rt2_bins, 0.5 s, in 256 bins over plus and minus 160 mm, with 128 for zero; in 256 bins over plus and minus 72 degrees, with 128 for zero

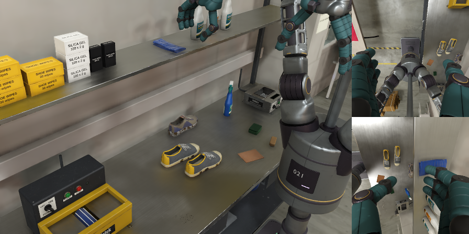R 297 -640 846, 1 -32 -95, -1 -95 32, 84, tips 0 -58 232, 37 55 235, 0 55 235, -37 55 235. L 452 -3 958, 0 0 -100, 0 -100 0, 202, tips 0 120 232, 37 -117 234, 0 -117 234, -37 -117 234. Camera 1593 407 1373, -64 -56 -53, -68 73 5

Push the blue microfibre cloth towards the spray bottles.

0 129 128 128 128 128 128 148 128 128 128 128 128 128 128 128 128 128 128 128 128 128 128 128 128 128 0 128 128 128 128 128 128 128 128 128 128 128 128
